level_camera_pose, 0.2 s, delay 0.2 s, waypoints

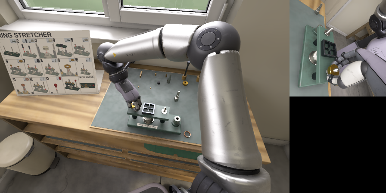R -43 423 299, 0 100 0, 62 0 -78, 21, tips 13 22 104, 20 55 105, 5 56 105, -8 36 47. Base. Head -20 51. Camera 1348, 0 78 63, 100 0 0
R489606325500600500562500422021t500500500i500500500m500500500r500500500 B500500500 E500500

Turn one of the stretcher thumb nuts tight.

R489606325500600500462500407007t503511497i499493499m501495498r500498501 E504500
